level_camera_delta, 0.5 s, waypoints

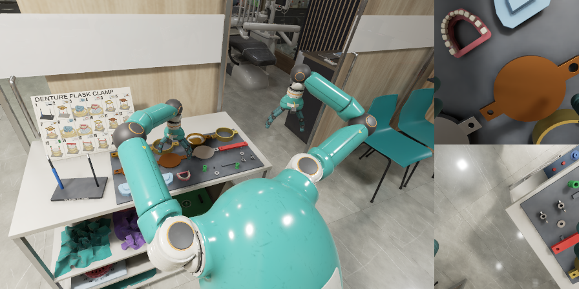R 334 547 866, 0 100 1, -99 0 13, 126, tips 0 -75 146, 12 74 147, -12 74 147. L -139 718 848, 0 100 0, -98 0 19, 124, tips 0 71 145, 12 -70 146, -12 -70 146. Base. Camera 810, 5 61 79, 100 -8 0

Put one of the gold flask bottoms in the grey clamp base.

R500501501500500500500 L500500501500500500499t500500500i500500500m500500500 B603459396
